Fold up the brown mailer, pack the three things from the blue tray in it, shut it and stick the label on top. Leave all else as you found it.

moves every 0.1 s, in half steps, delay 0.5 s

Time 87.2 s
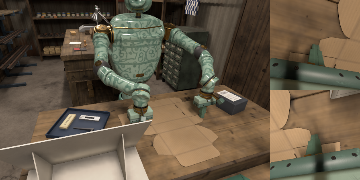C529 R508647407499600500406499466000e457585458 L596647439502600496406501466000e606576511

R532468512513500466500
R542472514511500471500
R556482521508500479500
R564492524505500487500
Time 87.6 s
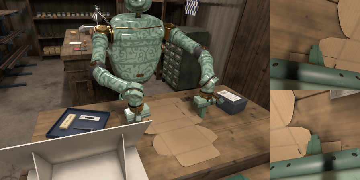C529 R509643407516599506407517467000e451586458 L596647439503600496406501467000e606576511

R568506524503500492500
R568520524502500495500
R561540523502500495500
R550552519502500495500
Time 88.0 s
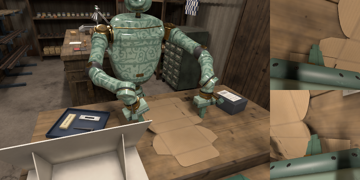C529 R514637409538591514414541470000e448587458 L596647439503600496406501467000e605576510

R529542511 L489504496
R511522504 L487504495
L484504494
R503512501 L484502494498500505500
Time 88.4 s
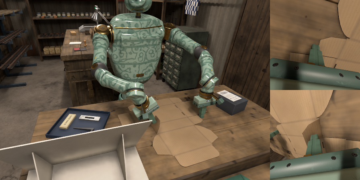C529 R528638414545588516417548471000e455588459 L596647439502600496405501467000e605576511

L484496494495500513500
L484488494492502521500
L484480494491502528500
L481474493489502534500
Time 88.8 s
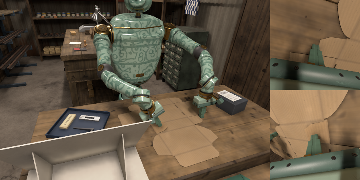C529 R535644417547587517418550471000e461591462 L596647439503600496406502467000e605576510

L477470493486502537500
L472470491486502537500
L463470486487504534500
L452472482490502531500
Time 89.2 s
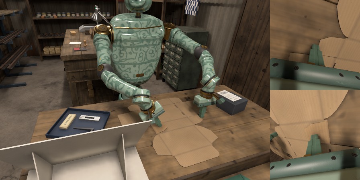C529 R535644417547587517418550471000e461591462 L596646439497600494406495467000e607576512

L437484478493502523500
L425502475496502515500
R501512502500500500500 L428510473497500508500e472506478
L432518476496500506500
